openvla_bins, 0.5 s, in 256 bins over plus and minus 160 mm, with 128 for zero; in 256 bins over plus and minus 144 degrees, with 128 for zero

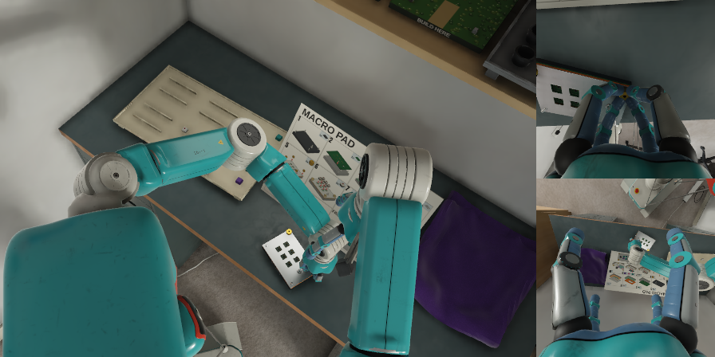R 136 98 735, -4 48 88, -26 -85 46, 126, tips 0 -73 123, 72 0 123, 0 72 123, -72 0 123. L 123 236 1256, -6 47 88, 100 -1 7, 8, tips 0 10 122, 12 0 123, 0 -11 123, -9 0 122. Base. Camera 1245, 4 -48 -88

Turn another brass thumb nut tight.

128 128 128 128 128 128 255 128 128 128 128 128 128 128 128 128 128 128 128 128 128 128 126 151 171 0 128 128 128 128 128 127 130 128 128 128 128 128 128 128 128
